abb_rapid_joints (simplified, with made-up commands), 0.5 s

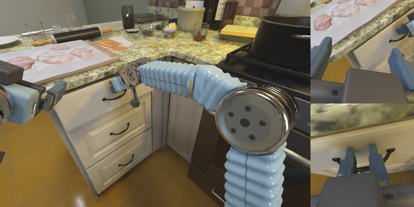R joints -35 24 -9 88 -15 26 1, 634 32 92, 67 40 -62, 51 -86 0, 23. L joints -101 -31 -23 119 -89 87 40, 378 171 282, 97 2 -25, -10 -89 -45, 94. Torso joints 247. Camera 58 -16 432, 78 -16 -60, -20 -98 0
T_ROB_R: MoveAbsJ [-34.9,24.4,-8.5,88.1,-15.2,25.7,0.8], v10, fine, tool0;
T_ROB_R: g_MoveTo 23.5;
T_ROB_L: MoveAbsJ [-100.8,-31.3,-22.9,118.7,-88.5,87.1,40.4], v10, fine, tool0;
T_ROB_L: g_MoveTo 94.0;
Set_torso [246.9];

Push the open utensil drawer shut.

T_ROB_R: MoveAbsJ [-34.5,26.1,-8.2,86.1,-15.0,25.2,0.5], v20, fine, tool0;
